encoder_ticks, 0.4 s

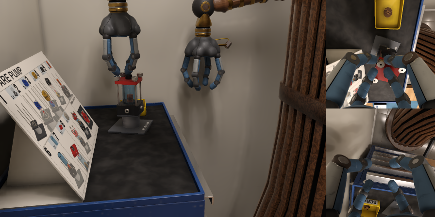R joints -9 -44 15 121 10 -78 -61, 200 -330 104, 0 0 -100, 54 84 0, 62, tips 0 -40 179, 41 0 179, -1 41 178, -40 0 179. L joints -11 31 -59 76 27 -94 112, 499 -216 194, -1 0 -100, -71 -71 0, 28, tips 0 23 179, 24 0 179, 0 -24 179, -23 0 179. Torso joints 845. Base. Camera 490 804 382, -11 -94 -31, -99 13 -2
1942,1547,2214,3423,2165,1162,1356,62,0,-40,179,41,0,179,-1,41,178,-40,0,179,1926,2404,1381,2914,2352,984,3320,28,0,23,179,24,0,179,0,-24,179,-23,0,179,845,0,0,2048

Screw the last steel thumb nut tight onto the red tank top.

1942,1548,2214,3423,2165,1162,1356,62,0,-41,179,41,0,179,-1,41,178,-40,0,179,1884,2374,1459,2908,2298,978,3657,13,0,15,179,17,0,179,0,-16,179,-14,0,178,845,0,0,2048
